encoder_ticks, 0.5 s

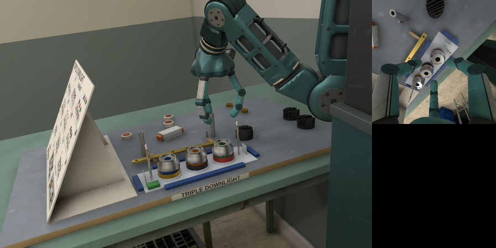R joints -65 -3 143 -31 -109 -149, 239 209 959, 0 0 -100, -97 -26 0, 60, tips 0 -38 152, 33 19 153, -33 19 152. Torso joints 719. Base. Camera -470 389 1219, 92 -13 -36, -19 -98 -11
1311,2015,3677,1690,809,354,60,0,-38,152,33,19,153,-33,19,152,719,0,0,2048

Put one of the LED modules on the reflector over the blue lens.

1499,2190,3491,1806,874,238,60,0,-38,152,33,19,153,-33,19,152,719,0,0,2048
